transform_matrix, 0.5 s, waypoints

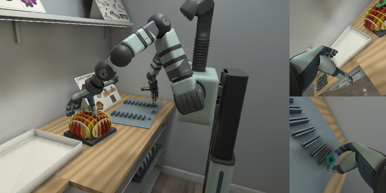R 370 -567 55, -9 1 -100, 5 -100 -1, 46, tips 13 10 105, 20 69 106, 6 69 105, -8 33 55. L 439 350 298, 0 0 -100, -100 0 0, 81, tips 13 10 103, 18 -89 104, 3 -89 105, -11 -90 102. Base. Camera 50 965 607, 24 -92 -31, -96 -27 4
right matrix: 0.995 0.050 -0.090 0.370 0.051 -0.999 0.006 -0.567 -0.090 -0.011 -0.996 0.055; gripper: 0.046; thumb: 0.013 0.010 0.105; index: 0.020 0.069 0.106; middle: 0.006 0.069 0.105; ring: -0.008 0.033 0.055
left matrix: 0.000 -1.000 -0.002 0.439 -1.000 0.000 0.000 0.350 0.000 0.002 -1.000 0.298; gripper: 0.081; thumb: 0.013 0.010 0.103; index: 0.018 -0.089 0.104; middle: 0.003 -0.089 0.105; ring: -0.011 -0.090 0.102
base: 0.000 0.000 0.000

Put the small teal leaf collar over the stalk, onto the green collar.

right matrix: 0.995 0.058 -0.077 0.371 0.058 -0.998 0.001 -0.570 -0.077 -0.005 -0.997 0.034; gripper: 0.043; thumb: 0.013 0.012 0.105; index: 0.020 0.067 0.106; middle: 0.006 0.067 0.105
left matrix: 0.000 -1.000 -0.001 0.440 -1.000 0.000 -0.001 0.350 0.001 0.001 -1.000 0.298
